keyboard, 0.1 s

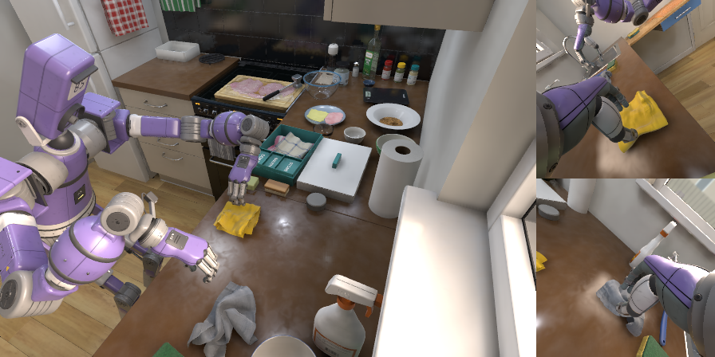R -186 621 396, 9 100 -2, 98 -9 -20, 29, tips 15 25 125, 21 69 125, 4 69 125, -13 69 122. L -122 681 695, -4 99 -15, 35 15 92, 48, tips 15 -15 124, 21 -78 125, 4 -78 125, -13 -79 121. Base. Camera 754, -3 66 75, 100 5 0

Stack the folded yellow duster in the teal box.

L> r1 s1
